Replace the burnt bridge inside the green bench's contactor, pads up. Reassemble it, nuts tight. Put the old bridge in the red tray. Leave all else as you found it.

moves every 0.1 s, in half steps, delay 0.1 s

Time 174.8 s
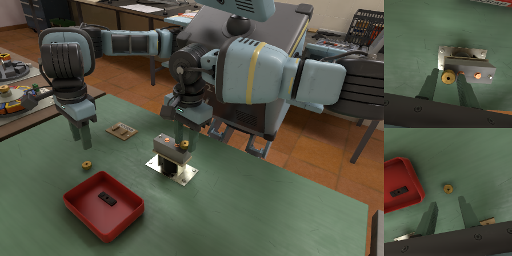C535 R433606370499600500425499566039e415562446 L498602369499600500414499551035e570541342

L500498500502394500500
L500500500500392500500e503474510
L500500500500394500500
L500500500500392500500e502472512
L500500500502408498484
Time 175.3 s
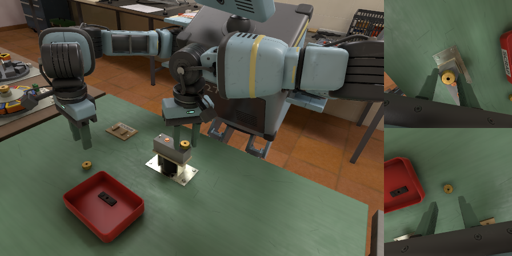C535 R433606370499600500425499566039e415562446 L498602369499600500411499454035e571534345

L500498500500484500500
L500500500500566500500e499514494
L500500500500602500500
L500500500500610502500
L500500500500610502492e502524488
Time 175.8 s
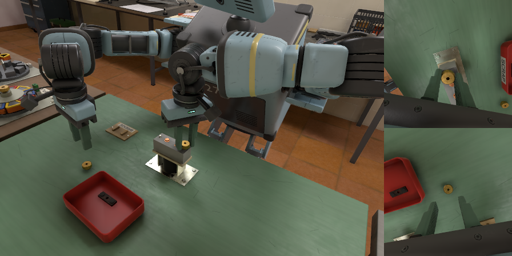C535 R433606370499600500425499566039e415562446 L497601369499600501402500478025e570538343

L500500500498610502500
L502502500498610502500
L502502500500608502500e499524492
L502502500500610500500
L502502500500610500500e499518494
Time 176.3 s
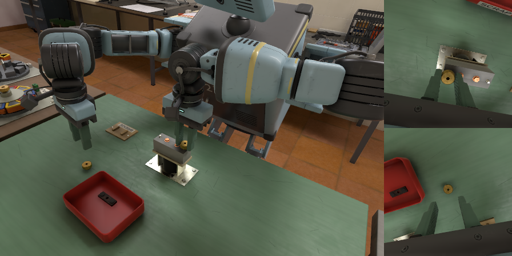C535 R433606370499600500425499566039e415562446 L497601369499600500432499573025e570545341

L502502500500608500500
L502502500500608502500
L502502500500610502500e501520494
L502502500500608500500
L502502500500608500500e501514496
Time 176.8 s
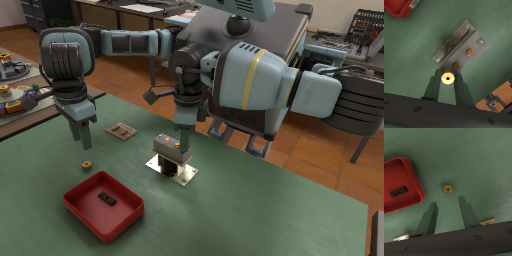C535 R433606370499600500425499566039e415562446 L497601369499600501528500596025e569550339

L502502500498610500500
L502502500498610500500
L502502500500610502500e501516496
L502502500500608502500
L502502498500610502500
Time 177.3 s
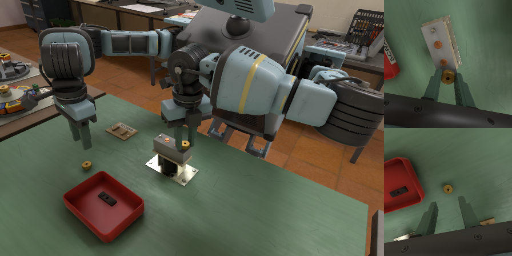C535 R433606370499600500425500566039e415562446 L497601369499600501597500525025e568554338

L502502498500608502500e500510498
L502502500498608502500
L502502500498608502500
L502502500500610502500
L502502500500610500500e500510498
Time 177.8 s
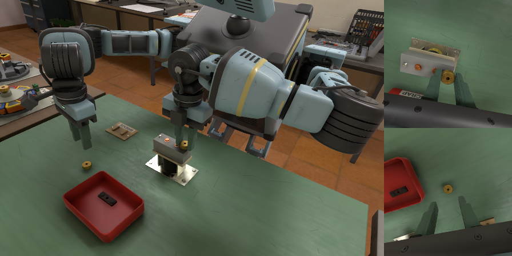C535 R433606370499600500425500566039e415562446 L497602369499600500571501430025e568558338

L500502500500610500500
L500502500500610502500
L500502500500600502500e502508498
L502502500500562500500
L502502500500524500500
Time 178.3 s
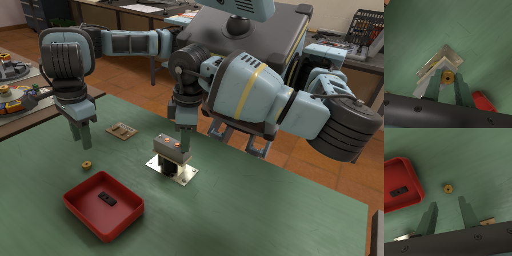C535 R433606370499600500425500566039e415562446 L497602369499600500483500401025e567560338

hold
hold
L500500500500500500500
hold
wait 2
L500500500500452500511
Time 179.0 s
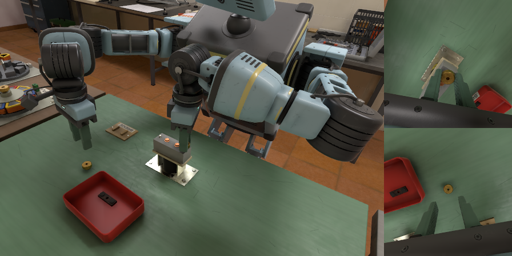C535 R433606370499600500425499566039e415562446 L497602369499600500478500403025e567560338

L500502500500406500500
L500502500500392500500e504486501
L500500500502392498500
L500498500502392498500
L500500500500392500500e502486500
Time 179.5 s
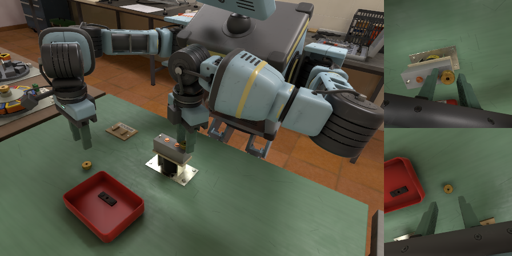C535 R433606370499600500425499566039e415562446 L497602369500600501567501426036e568558338

L500500500500392500500
L500500500500392498500
L500498500500392498500e502486502
L500500500500390500500
L500500500500392500500e504482503
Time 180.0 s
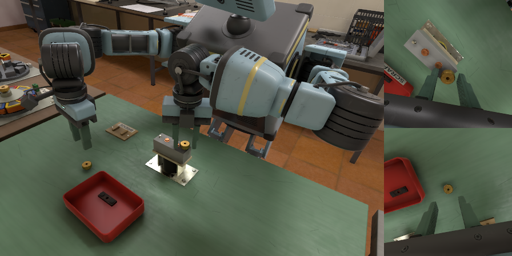C535 R433606370499600500425499566039e415562446 L497602369499600500598501520036e568554338

L500498500502392500500
L500500500502392500500
L500502500500392498500e504484503
L500500500500392498500
L500498500502392498500e503480505
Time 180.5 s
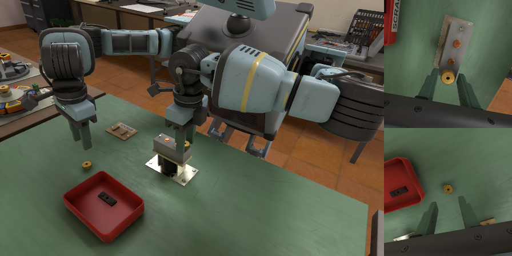C535 R433606370499600500425499566039e415562446 L497602369499600500534500594036e569550339

L500500500502390500500
L500500500500392500500
L500500500500392498500e501478506
L500500500500392498500
L500500500500390500500
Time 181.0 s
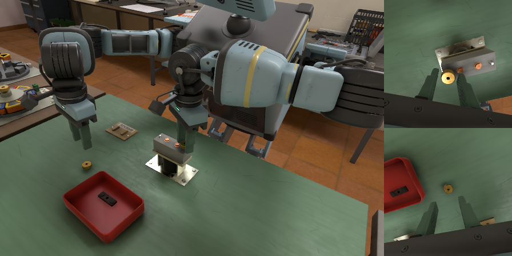C535 R433606370499600500425500566039e415562446 L497602369500600500436500577036e570544341

L500500500502392500500e503480506
L500500500502392500500
L500500500500392500500
L500500500500392498500e499476510
L500500500502392498500
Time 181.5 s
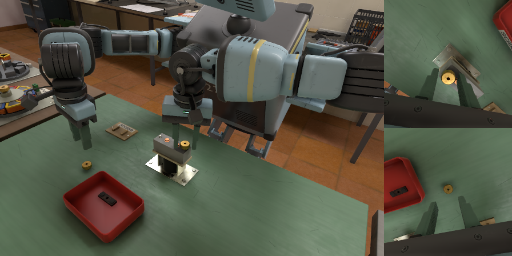C535 R433606370499600500425499566039e415562446 L498602369500600500401500486036e570539343

L500498500500392500500
L500500500500406500483e501478510
L500500500500482500500
L500500500500566500500
L500500500500604500500e499522490
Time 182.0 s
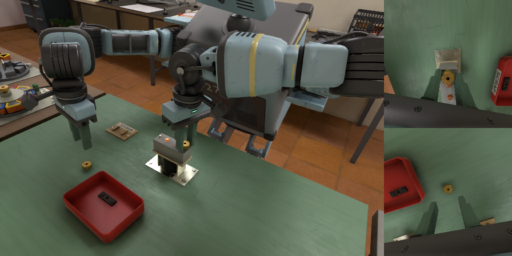C535 R433606370499600500425499566039e415562446 L497602369500600500412500452025e570537343

L500500500500608502500
L500500500500608502492
L500500500500610502500e501520492
L500500500500610502500
L502500500498610502500
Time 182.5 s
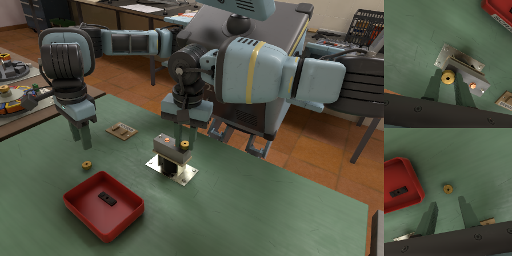C535 R433606370499600500425499566039e415562446 L497602369500600501414499551024e570543341

L502500500500610502500e499520494
L502500500500608502500
L502500500500608502500
L502500500500610500500e499516496
L502500500500610500500
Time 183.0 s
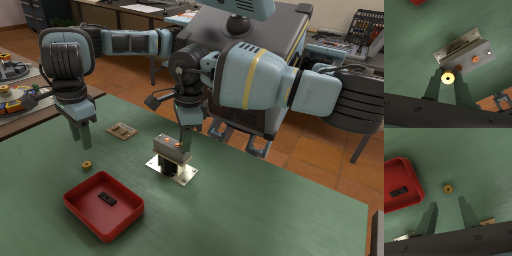C535 R433606370499600500425500566039e415562446 L497602369499600500500500600024e569548339

L502500500500610500500
L502500500500608500500e496514497
L502500500500608502500
L502500500498610502500e498512498
L502502500498610500500
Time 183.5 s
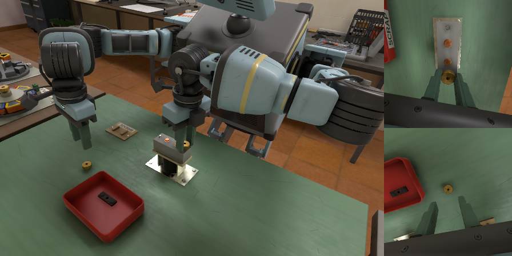C535 R433606370499600500425499566039e415562446 L497602369499600501586500551024e569553338

L502502500498610500500e498514498
L502502500500608502500
L502502500500610502500e500510498
L502502500500610502500
L500502500500610502500
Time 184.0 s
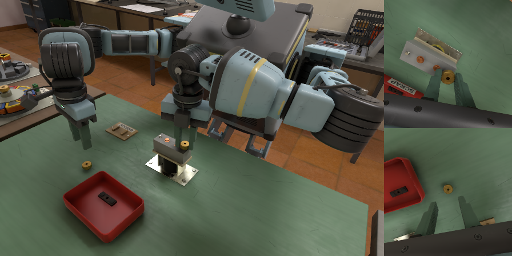C535 R433606370499600500425500566039e415562446 L497602369499600501588501452024e568557338

L500500500500608502500e496512499
L500502500500608502500
L500502500500608502500
L500502500500610502500e502508498
L500502500500602502500
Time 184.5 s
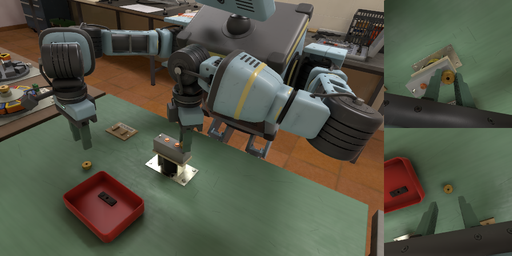C535 R433606370499600500425499566039e415562446 L497602369499600500504500400024e567560338

L502502500500564500500
L502502500500522500500
hold
hold
L500500500500454500511
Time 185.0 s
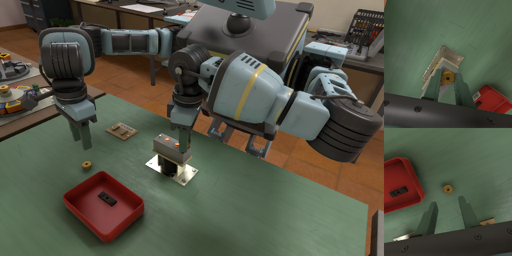C535 R433606370499600500425499566039e415562446 L497602369499600500476500403024e567561338

L500500500500408498500
L500500500502392498500e504484501
L500500500500390500500
L500500500500392500500
L500500500500392500500
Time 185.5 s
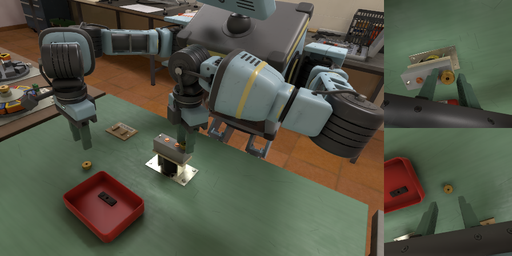C535 R433606370499600500425499566039e415562446 L497602369499600500565501424035e568558338

L500500500502392498500e502486500
L500500500502392498500
L500498500500390498500
L500498500500392500500e504482503
L500500500500392500500
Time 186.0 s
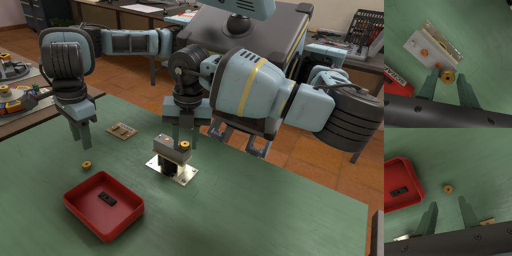C535 R433606370499600500425500566039e415562446 L497602369499600501599501517035e568554338

L500500500500390498500
L500500500502392498500e502486502
L500500500500392500500
L500500500500392500500e503478505
L500502500502390498500
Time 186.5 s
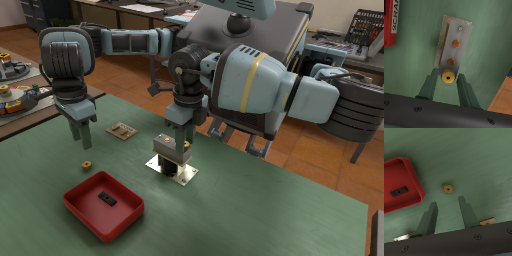C535 R433606370499600500425499566039e415562446 L497602369499600500536500593035e569550339

L500498500502390498500
L500498500500392500500
L500500500500392500500e501478506
L500500500500392498500
L500500500500392498500
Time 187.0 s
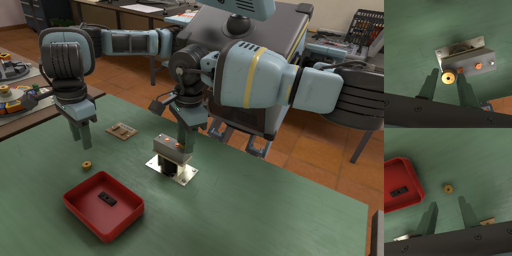C535 R433606370499600500425499566039e415562446 L497602369499600500438499578035e570545340

L500500500500392500500e503478506
L500500500502390500500
L500500500502392500500
L500500500500392500500e503476508
L500500500500392498500
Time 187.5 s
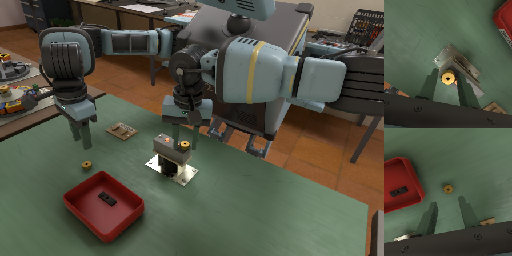C535 R433606370499600500425499566039e415562446 L497602369499600500401499487035e570539342

L500500500500392498500e500472512
L500500500500406500484
L500498500500482502500
L500500500500564500500
L500500500500602500500e499524490
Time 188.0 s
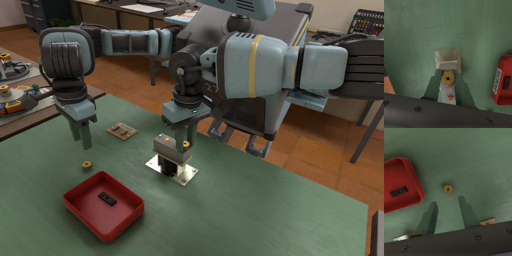C535 R433606370499600500425499566039e415562446 L497602369499600500412500453024e570537343

L500500500500610502500
L500500500500608502492e501518492
L500500500500608500500
L500500500500610502500
L502500500500610502500e501522492
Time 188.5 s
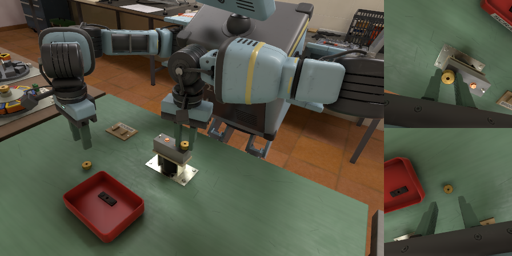C535 R433606370499600500425500566039e415562446 L497602369499600500415499552024e570544341

L502500500500610502500
L502500500500608500500
L502500500500608500500e499516496
L502500500500610500500
L502500500500608500500
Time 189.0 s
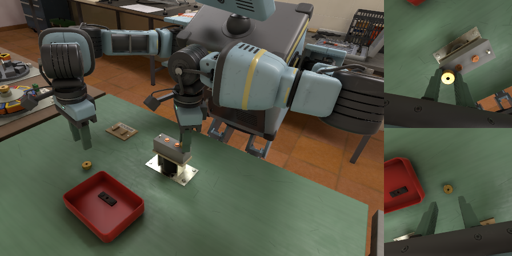C535 R433606370499600500425499566039e415562446 L497602369499600501502499600024e569549339

L502500500500608502500e501514496
L502500500500610502500
L502500500498610502500
L502500500498608500500e498512498
L502502500498610500500
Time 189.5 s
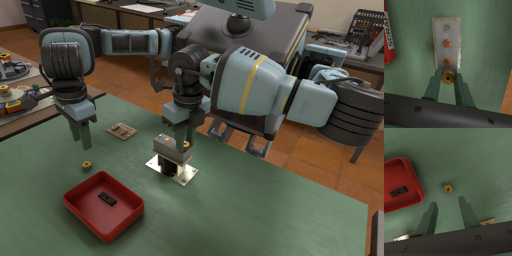C535 R433606370499600500425499566039e415562446 L497602369499600501587500550024e569553338

L502502500500608502500
L502500500500608502500e500512498
L500502500500610502500
L500502500500610502500e500510498
L500502500500610502500
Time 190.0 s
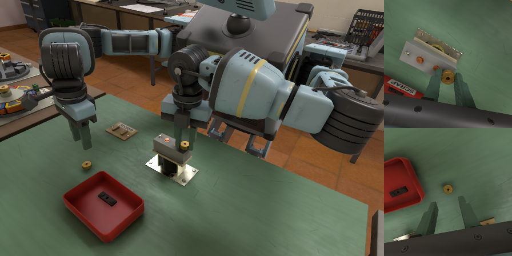C535 R433606370499600500425499566039e415562446 L497602369500600501587501451024e568557338

L500502500500608502500
L500502500500608502500e500512498
L500502500500610502500
L500502500500610502500e502508498
L500502500500602502500
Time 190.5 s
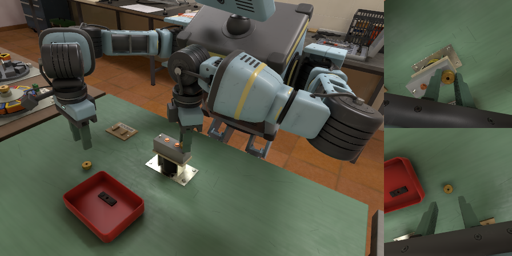C535 R433606370499600500425500566039e415562446 L497602369499600500502500400024e567560338

L500502500500562500500
L500502500500522500500
hold
hold
L500502500500452500511
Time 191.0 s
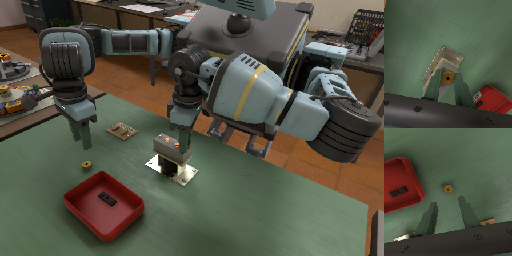C535 R433606370499600500425499566039e415562446 L497602369499600501474500403024e567561338

L500500500500406500500e502492500
L500500500500392500500
L500500500500392500500e504484501
L500500500502392498500
L500498500502392498500
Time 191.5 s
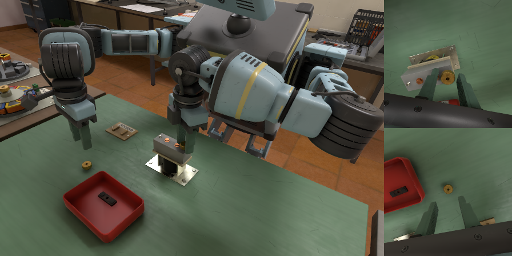C535 R433606370499600500425499566039e415562446 L497602369499600501564501423035e568558338

L500498500500390500500e500486502
L500500500500392500500
L500500500500390498500e502486502
L500500500500390498500
L500500500500392500500e504482503
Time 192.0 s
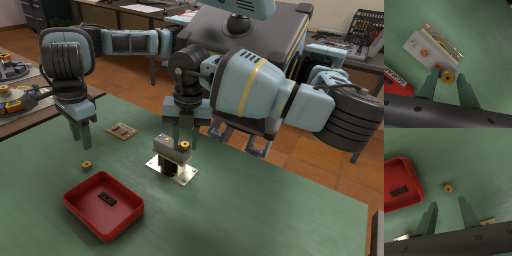C535 R433606370499600500425499566039e415562446 L497602369499600500599501517035e568555338

L500500500502392500500
L500500500502392500500
L500500500500392498500e501480504
L500500500500392498500
L500500500500392500500
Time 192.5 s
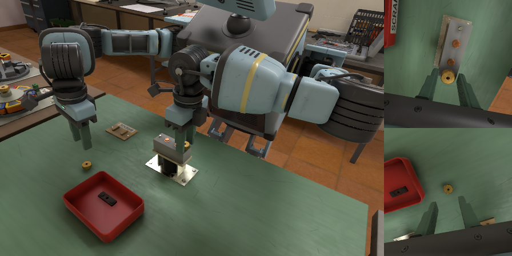C535 R433606370499600500425499566039e415562446 L497602369499600500537500593035e569550339

L500500500502390500500e504486503
L500500500502392500500
L500500500500390498500e503480505
L502500500500390498500
L500498500500392500500e501480506
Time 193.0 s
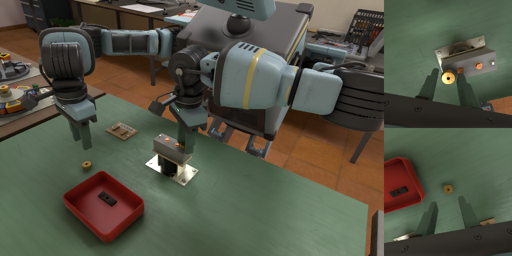C535 R433606370499600500425499566039e415562446 L497602369499600500438500579035e570546340

L500500500502392500500
L500500500502392500500e503478506
L500500500500390498500
L498498500500392500500
L500500500500392500500e501476510
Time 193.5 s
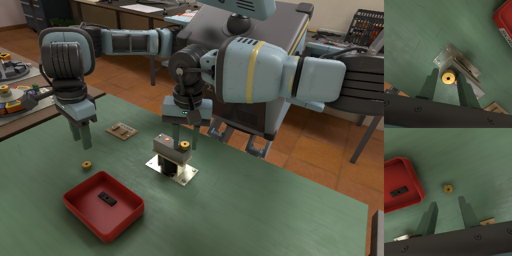C535 R433606370499600500425499566039e415562446 L497602369499600500401499487035e570540342

L502500500502392500500
L500500500502406500484
L500500500500482500500e500496502
L500500500498566500500
L500500500500604500500e499520492
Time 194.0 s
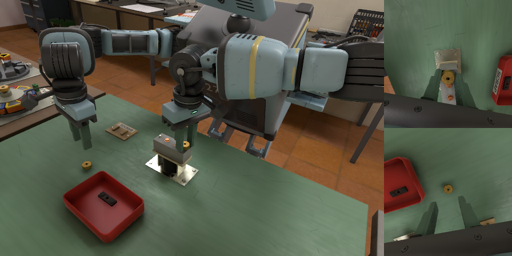C535 R433606370499600500425499566039e415562446 L497602369499600500411499453025e570538343

L500500500500610500500
L500500500500610502492
L500500502500608502500e499522492
L502500502500610502500
L502500502500610502500e501516494
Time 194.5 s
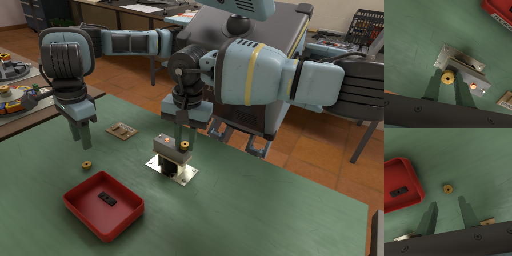C535 R433606370499600500425500566039e415562446 L497602369500600500415499553025e570544341

L502500500500608502500
L502500500500608502500
L502500500500608500500e499516496
L502500500500610500500
L502500500500610500500
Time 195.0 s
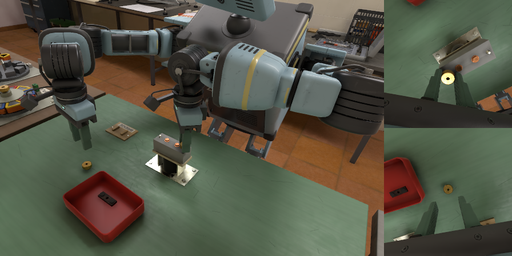C535 R433606370499600500425499566039e415562446 L497602369499600500502500600025e569549339

L502500500500610500500e499518496
L502500500500610502500
L502500500500608502500e501516496
L502500500500608502500
L502500500498610502500e498514498
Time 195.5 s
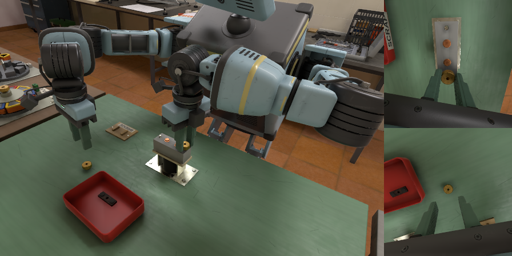C535 R433606370499600500425500566039e415562446 L497602369500600501587500549025e568554338

L502500498498608502500
L502502498498610502500e500510498
L500500498500610502500
L500500498500610502500
L500500500500608502500e500512498
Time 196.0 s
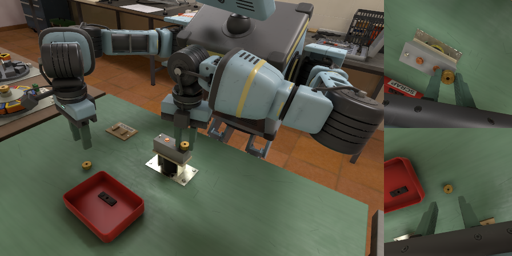C535 R433606370499600500425500566039e415562446 L497602369500600501587500450025e568558338

L500502500500608502500
L500502500500608502500e502506498
L500502500500610502500
L500502500500610502500
L500502500500602502500
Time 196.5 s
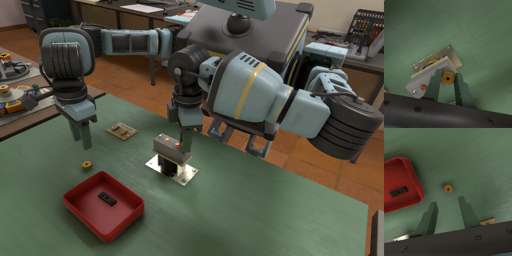C535 R433606370499600500425499566039e415562446 L497602369500600500502500400025e567561338

L500502500500564502500
hold
hold
L500502500500500500500
hold
L500502500500492500511e502490500
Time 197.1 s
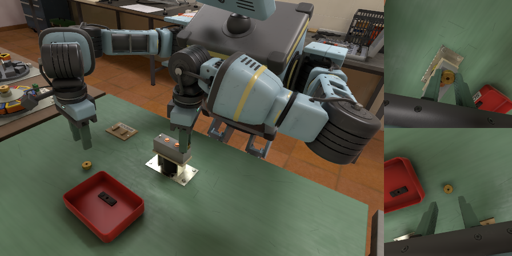C535 R433606370499600500425499566039e415562446 L497602369499600500474500403025e567562338

L500500500500454500500
L500500500500414500500
L500498500502396500500
L500500500502392498500e504486501
L500500500500392498500
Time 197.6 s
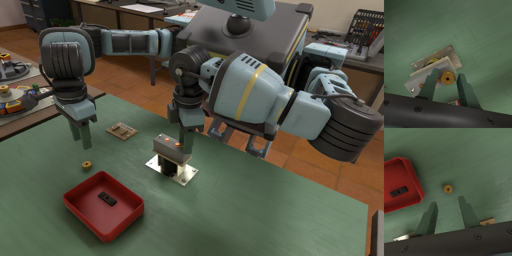C535 R433606370499600500425499566039e415562446 L498602369499600501547501412036e568559338

L500500500500390498500
L500500500500390500500
L500498500500392500500e502486500
L500500500500392500500
L500500500500390498500e499482504
